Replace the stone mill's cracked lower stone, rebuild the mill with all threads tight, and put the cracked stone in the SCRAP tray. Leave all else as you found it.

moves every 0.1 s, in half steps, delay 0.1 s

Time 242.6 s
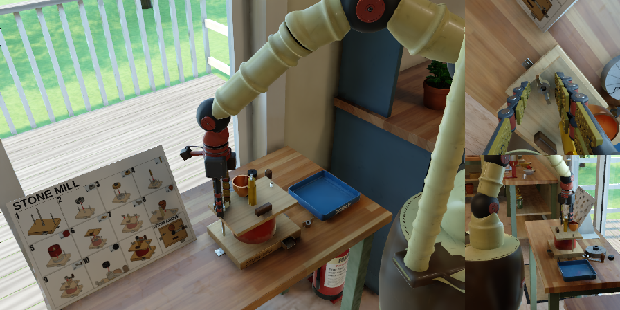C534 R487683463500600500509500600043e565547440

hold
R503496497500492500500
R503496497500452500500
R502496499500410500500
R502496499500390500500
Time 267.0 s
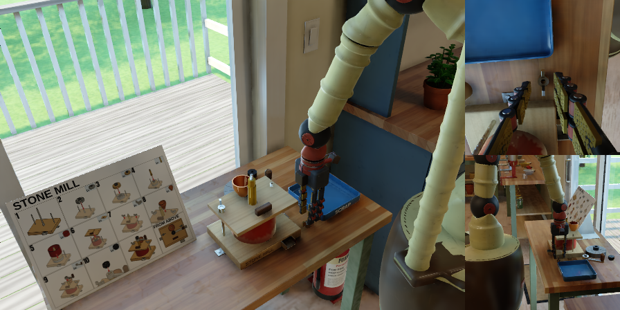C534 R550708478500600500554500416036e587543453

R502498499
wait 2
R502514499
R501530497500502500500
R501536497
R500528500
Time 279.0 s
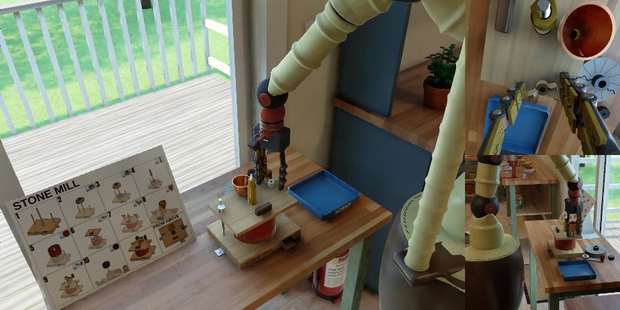C534 R523683488500600500414500551054e585537451

R504498499500386500500
R502498499500386500500
R502496499502386499500
R502496499503384501500
R503496497501384502500
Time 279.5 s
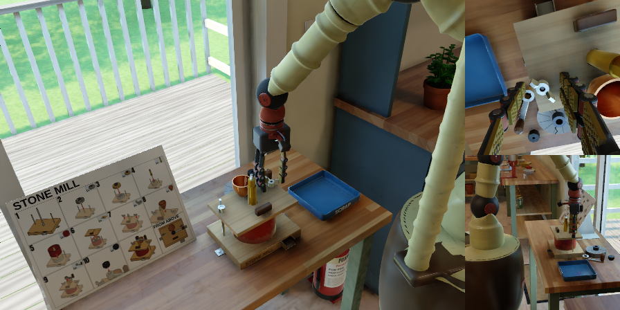C534 R523683488500600500413500451054e585538451

R504496499500386500500
R502496499502386499500
R502498499502386499500
R501498497500386500500
R504496499500386500500
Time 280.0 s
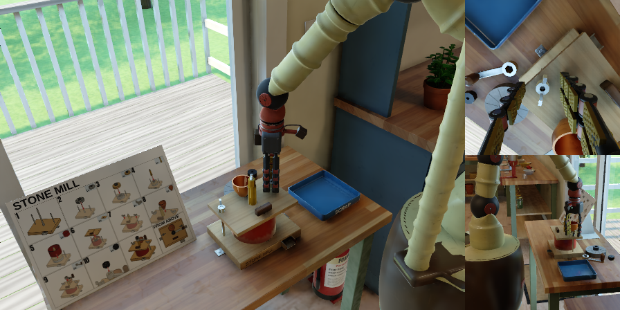C534 R523683488500600500489500401054e585537451

R504496499502386499500
R504496499502386499500
R501496497500384500500
R502496499500384500500
R502496499501386502500
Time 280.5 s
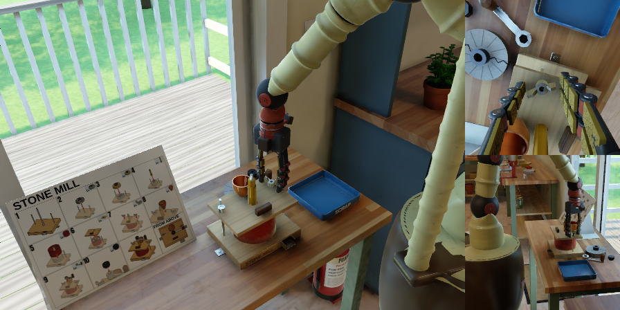C534 R523683488500600500581500441054e585537451

R502496499501386502500
R503496497500386500500
R503498497502386499500
R502498499502394499460
R502496499500432500460
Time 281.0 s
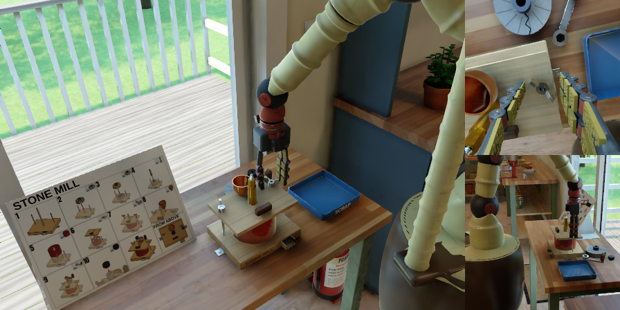C534 R523683488500600500586500551054e585537451

R502496499500474500460
R504496499
hold
R503496497501500502460
hold
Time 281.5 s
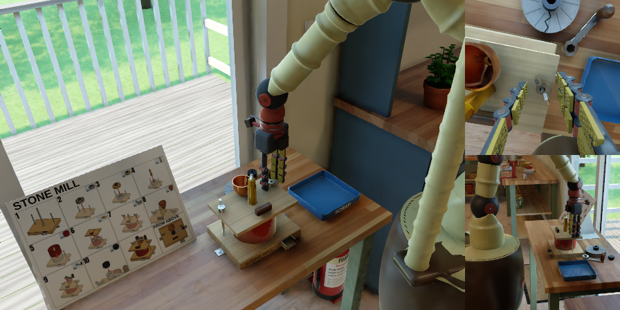C534 R523683488500600500567500575042e585537451

R502496499
hold
hold
hold
hold
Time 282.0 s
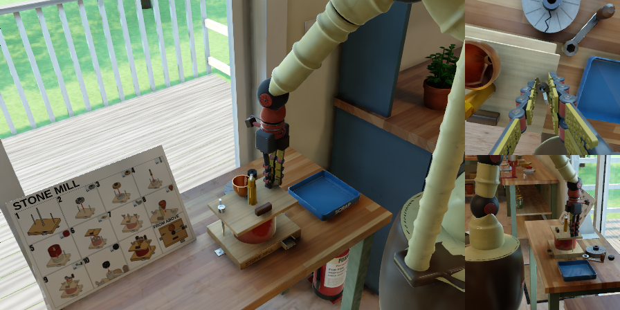C534 R523683488500600500567500575018e585537451

hold
hold
R500496500500548500500
R500496500498594501500
R500496500498614501500
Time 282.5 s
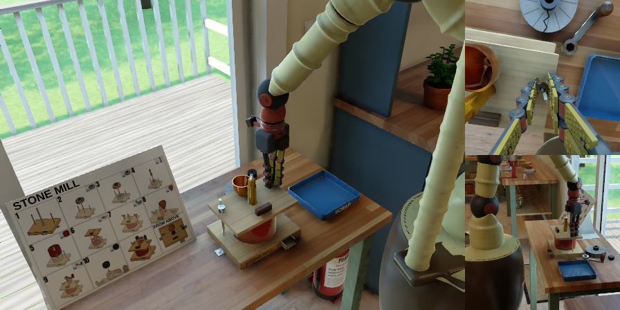C534 R523683488500600500575500566018e585537451

R502496499500616500500
R502496499500616500500
R502496499498616501500
R503496501498616501500
R503496501500616500500
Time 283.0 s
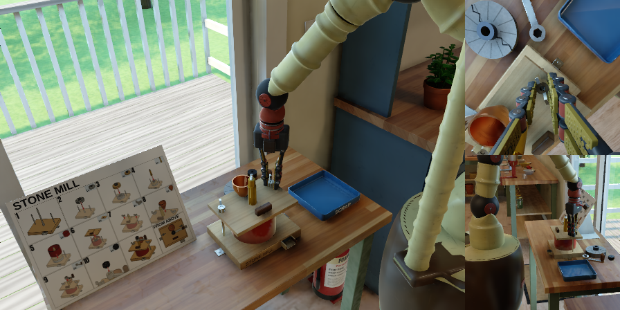C534 R523684488500600500595500468018e585537451

R504496499500614500500
R504496499501614502500
R504496499500616500500
R504496499498616501500
R504496499499614503500
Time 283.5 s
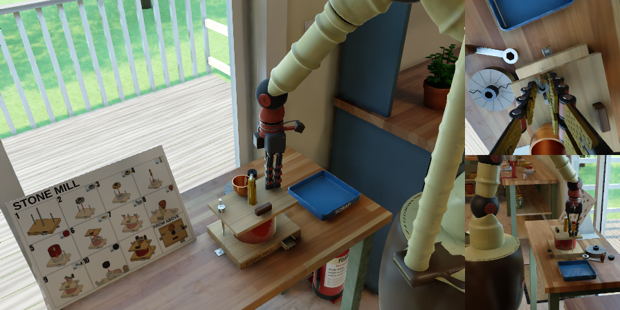C534 R523684488500600500518500402018e585538451

R506496498499614503500
R506496498498614501500
R505496496498616501500
R505496496498616501500
R503496497498614501500
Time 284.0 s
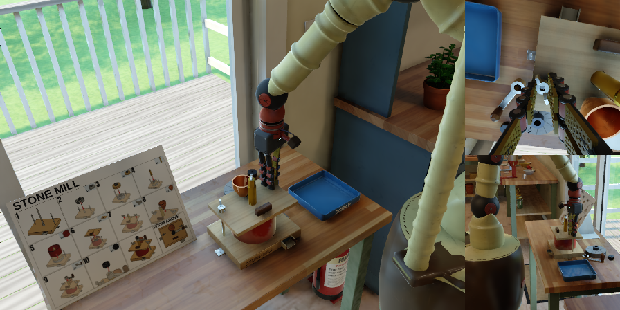C534 R523684488500600501424500435018e585537451

R503496497498614501500
R503496497499616503500
R503496497499616503500
R503496497499614503500
R503496497499614503500
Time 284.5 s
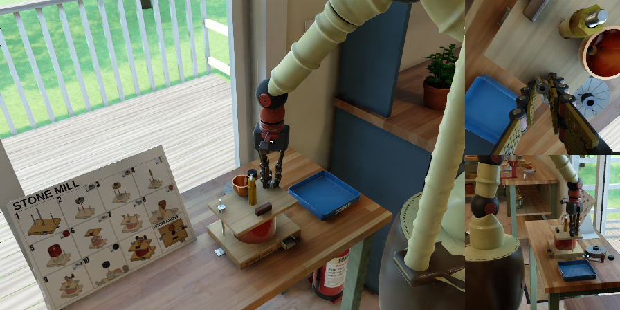C534 R523684488501600501403500525018e585538451

R501496497499614503500
R501496497499614503500
R501496497499616503500
R501496497501616502500
R501496497501608502536
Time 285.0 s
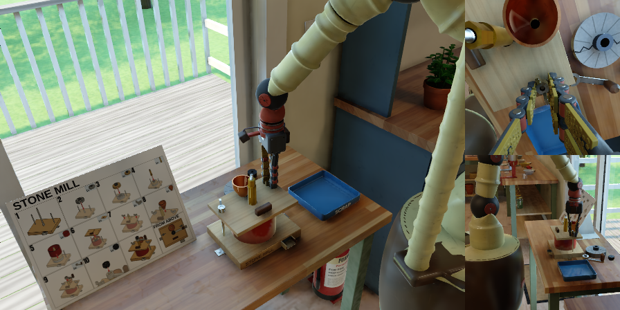C534 R523684488501600500483500599018e585538451

R501496497501568502500
hold
R501496497501504502500
hold
hold
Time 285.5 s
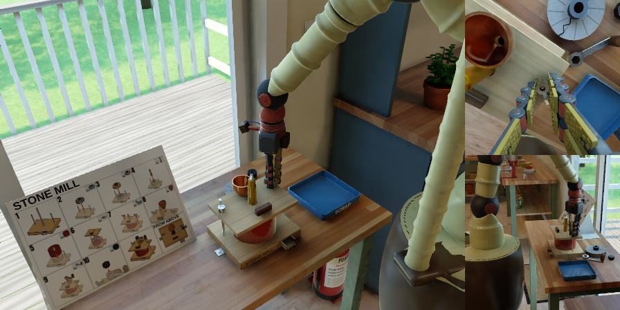C534 R523684488501600500534500594018e585538451

hold
hold
hold
hold
hold
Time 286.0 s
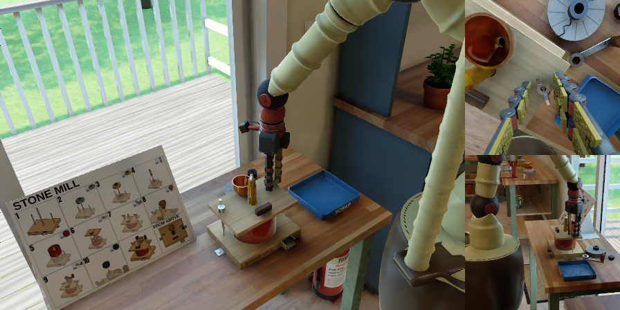C534 R523684488500600500534500594035e585537451

R502498499
R502498499500492500500
R502496499500452500500
R502496499500410500500
R504496499502390499500
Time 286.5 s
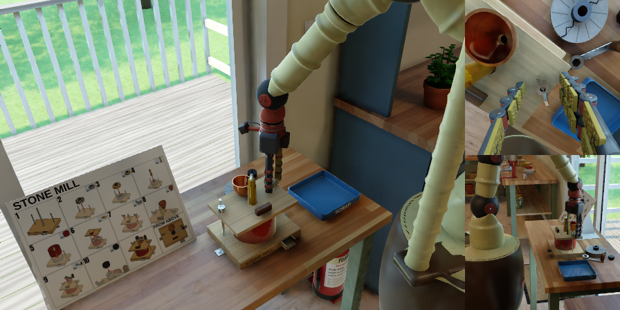C534 R523684488500600500521500598054e585538451

R504496499502386499500
R503496497500386500500
R502496499500386500500
R502496499500386500500
R502496499500386500500
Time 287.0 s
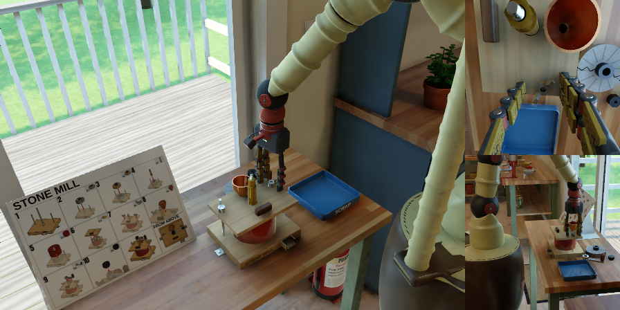C534 R523684488500600500427500568054e585538451

R504498499500386500500
R504498499500386500500
R504496499502384499500
R502496499503384501500
R501496497500386500500
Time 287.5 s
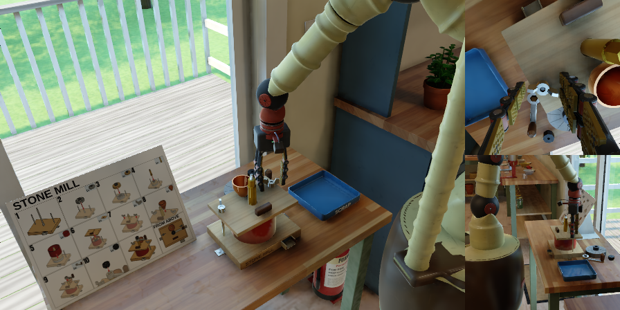C534 R523684488500600500405500470054e585538451

R502496499500386500500
R502496499500386500500
R504496499502386499500
R504496499502386499500
R501496497500386500500
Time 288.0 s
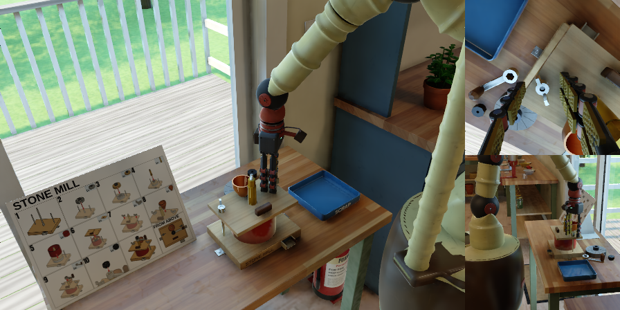C534 R523684488500600500469500405054e585538451

R502498499500386500500
R502498499501386502500
R504496499501386502500
R504496499502386499500
R504496499502384499500
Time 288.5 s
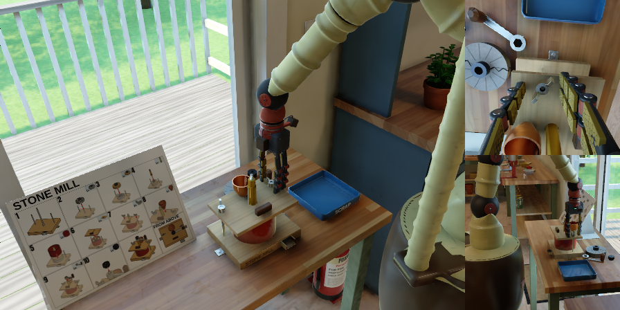C534 R523684488500600500567500426054e585537451

R501496497500384500500
R501496497500386500500
R502496499501386502500
R502496499501386502500
R504496499502394499460
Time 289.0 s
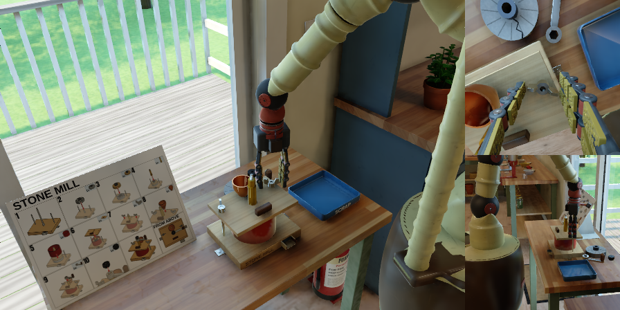C534 R523684488500600500595500532054e585538451

R504498499502432499460
R501498497500474500460
hold
R502496499500500500460
R504496499
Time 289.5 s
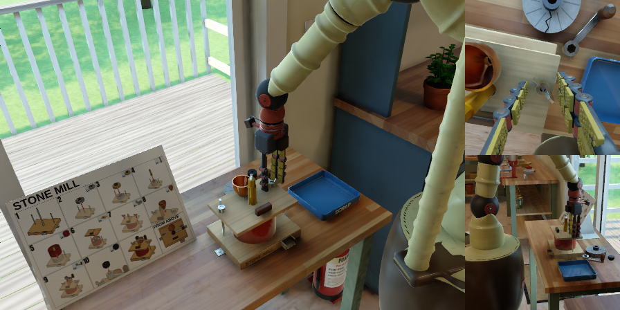C534 R523684488500600500566500575043e585538451

hold
hold
hold
hold
hold
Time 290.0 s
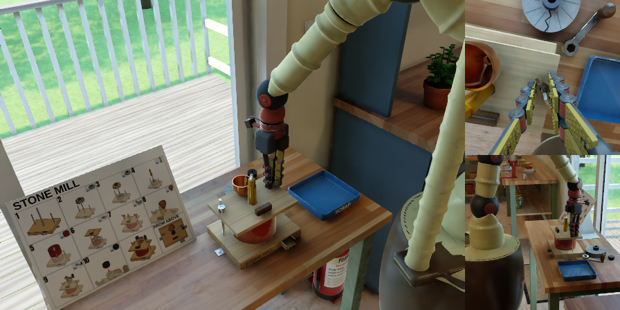C534 R523684488501600500566500575018e585538451

hold
hold
hold
R500494500501548502500
R500494500501594502500
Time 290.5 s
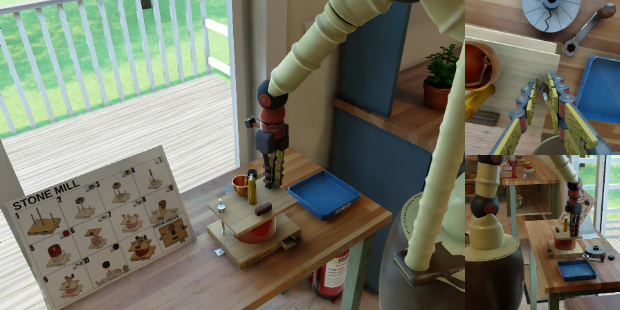C534 R523684488500600500569500573018e584538451

R500496500501614502500
R502496499500616500500
R502496499500616500500
R502496499501616502500
R503496501501616502500
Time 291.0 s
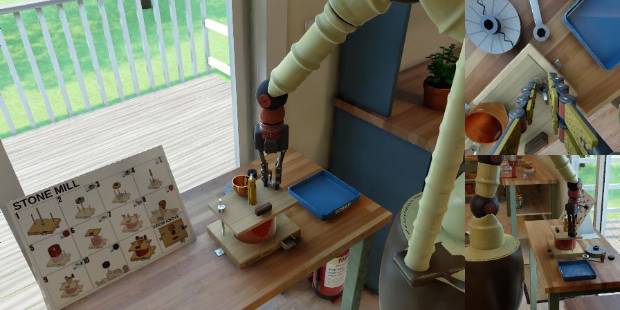C534 R523684488500600500598500478018e584538451

R503496501498616501500
R504496500498614501500
R504496499501614502500
R504496499500616500500
R504496499498616501500
